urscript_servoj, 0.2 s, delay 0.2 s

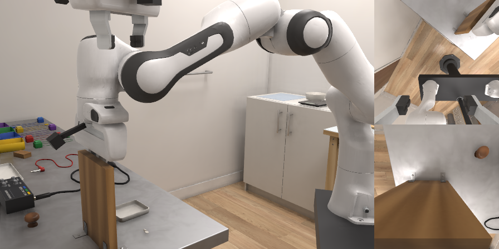R joints 36 40 -1 76 1 62 -19, 663 80 173, 3 4 -100, 81 -58 0, 5. L joints 3 -24 5 117 2 87 7, 481 293 449, 0 0 -100, 0 -100 0, 80. Camera 243 760 452, 29 -93 -23, -96 -29 0
servoj([0.6350, 0.6914, -0.0115, 1.3189, 0.0240, 1.0784, -0.3335]) # right
rq_move(238) # right
servoj([0.0544, -0.4104, 0.0819, 2.0358, 0.0327, 1.5151, 0.1278]) # left
rq_move(0) # left

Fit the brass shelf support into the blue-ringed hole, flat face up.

servoj([0.6345, 0.6952, -0.0115, 1.3124, 0.0240, 1.0813, -0.3340]) # right
rq_move(190) # right
